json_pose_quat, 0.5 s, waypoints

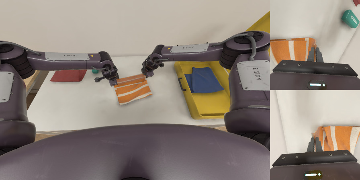R 604 -110 128, 39 11 -91, -88 -23 -41, 4. L 541 140 131, 39 10 -92, 89 23 40, 5. Base. Head -3 60. Camera 123 -5 703, 50 -3 -87, -5 -100 0
{"right": {"position": [0.604, -0.110, 0.128], "rotation": [0.167, -0.776, 0.596, -0.125], "gripper": 0.004}, "left": {"position": [0.541, 0.140, 0.131], "rotation": [0.125, 0.598, 0.775, 0.163], "gripper": 0.005}, "base": [0.000, 0.000, 0.000], "head": [-0.052, 1.048]}

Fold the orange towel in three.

{"right": {"position": [0.608, -0.108, 0.127], "rotation": [0.166, -0.776, 0.596, -0.126], "gripper": 0.000}, "left": {"position": [0.545, 0.144, 0.131], "rotation": [0.124, 0.598, 0.775, 0.164], "gripper": 0.007}, "base": [-0.002, -0.002, 0.000]}
